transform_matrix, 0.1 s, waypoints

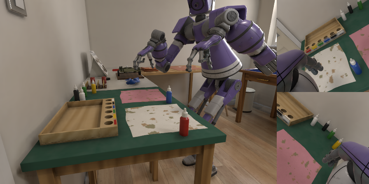R 494 -32 149, 0 0 -100, 100 0 0, 96, tips 15 -12 123, 23 106 124, 6 106 125, -10 40 67. L 393 352 176, 0 0 -100, -100 0 0, 96, tips 15 12 123, 23 -106 124, 6 -106 125, -10 -40 66. Base. Camera 882 888 259, -34 -90 -26, -93 35 -3
right matrix: 0.000 1.000 0.000 0.494 1.000 0.000 0.000 -0.032 0.000 0.000 -1.000 0.149; gripper: 0.096; thumb: 0.015 -0.012 0.123; index: 0.023 0.106 0.124; middle: 0.006 0.106 0.125; ring: -0.010 0.040 0.067
left matrix: 0.000 -1.000 0.000 0.393 -1.000 0.000 0.000 0.352 0.000 0.000 -1.000 0.176; gripper: 0.096; thumb: 0.015 0.012 0.123; index: 0.023 -0.106 0.124; middle: 0.006 -0.106 0.125; ring: -0.010 -0.040 0.066
base: 0.000 0.000 0.000

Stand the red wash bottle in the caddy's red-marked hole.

right matrix: 0.000 1.000 0.001 0.494 1.000 0.000 0.000 -0.031 0.000 0.001 -1.000 0.149; ring: -0.010 0.040 0.066
left matrix: 0.000 -1.000 -0.001 0.394 -1.000 0.000 0.000 0.352 0.000 0.001 -1.000 0.176
base: 0.014 0.025 0.006
